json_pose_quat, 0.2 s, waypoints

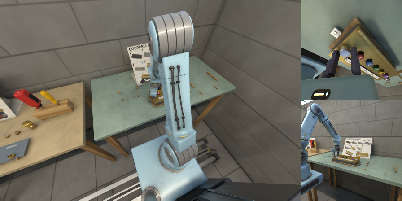R 454 -53 65, 1 0 -100, 85 -53 1, 31. Base. Camera 10 157 615, 57 -23 -79, -38 -93 0
{"arm": {"position": [0.454, -0.053, 0.065], "rotation": [0.001, 0.876, 0.482, 0.006], "gripper": 0.031}, "base": [0.000, 0.000, 0.000]}

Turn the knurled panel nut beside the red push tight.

{"arm": {"position": [0.457, -0.046, 0.065], "rotation": [0.002, 0.739, 0.674, 0.003]}, "base": [0.000, -0.001, 0.000]}
